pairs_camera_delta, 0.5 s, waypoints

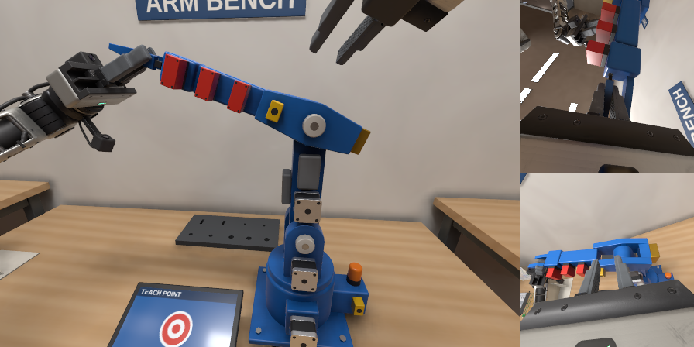R 86 -153 275, -26 19 95, 93 30 20, 26. L -174 -176 348, 90 -38 -22, 9 -34 94, 11. Base. Head 20 20. Camera 444, 0 -94 -34

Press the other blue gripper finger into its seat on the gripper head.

L: position x=+12 y=+4 z=+1 rotation rx=-0.1 ry=+0.0 rz=+0.0 grip=-11 | base forward=+0 left=+0 turn_left=+0.0
